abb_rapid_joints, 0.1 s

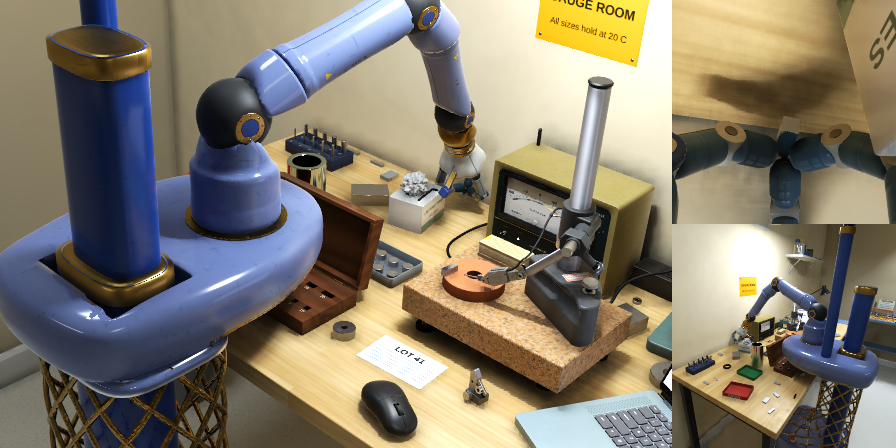R joints 15 62 16 88 -12 3 -75, 690 9 31, 49 15 -86, 16 95 26, 6, tips 0 -13 132, 9 7 132, -6 4 131. Torso joints 573. Base. Camera -814 -1039 942, 64 60 -48, 70 -72 3
MoveAbsJ [14.6,62.1,16.2,88.4,-12.2,2.7,-74.9], vmax, fine, tool0;
g_MoveTo 5.6;
Set_thumb [0.0,-13.1,132.4];
Set_index [9.3,7.2,131.8];
Set_middle [-6.2,4.3,130.6];
Set_torso [572.9];
Set_base [0.0,0.0,0.0];

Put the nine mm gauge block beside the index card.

MoveAbsJ [16.2,57.2,17.5,90.8,-11.1,5.8,-73.5], vmax, fine, tool0;
g_MoveTo 0.0;
Set_thumb [0.0,-9.2,130.2];
Set_index [7.2,1.8,129.1];
Set_middle [-8.4,4.8,131.2];
